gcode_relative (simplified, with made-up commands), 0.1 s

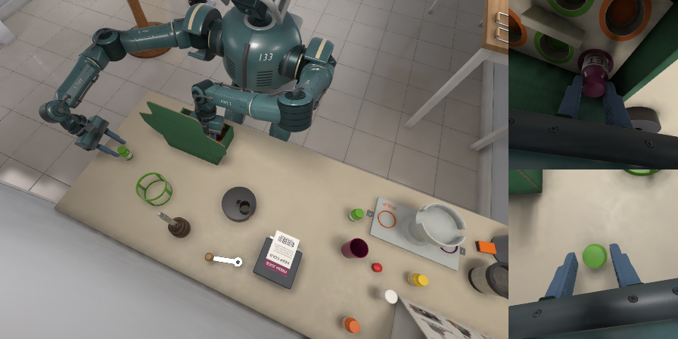R 523 -344 851, -11 48 -87, 98 21 -1, 44. L 381 -49 856, 34 6 -94, -19 98 0, 28. Base. Camera 723 274 1612, -38 -15 -91, -40 92 1

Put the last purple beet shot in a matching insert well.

T1 G91 G1 X0.0 Y0.7 Z-3.2
T2 G91 G1 X0.2 Y0.2 Z-3.3 A0.0 B0.0 C0.0 S23.8
